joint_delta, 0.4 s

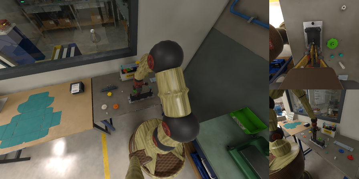R joints 0 6 38 108 0 28 -88, 471 -2 72, -1 0 -100, 100 -3 -1, 4. Torso joints 273. Base. Camera 43 170 891, 51 -17 -84, -31 -95 0

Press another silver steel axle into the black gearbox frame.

R500507504497499492502496 B500500500
